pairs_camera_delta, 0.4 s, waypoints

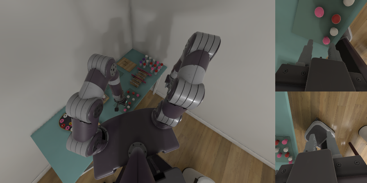R 263 -41 784, 0 45 89, 92 35 -18, 28. L -133 114 812, -1 46 89, 92 34 -17, 40. Base. Head -17 63. Camera 884, 0 -45 -89

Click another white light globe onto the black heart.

R: position x=+0 y=+0 z=+0 | L: position x=+45 y=+18 z=+36 rotation rx=+0.2 ry=+1.2 rz=+1.3 | base forward=+0 left=+0 turn_left=+0.0
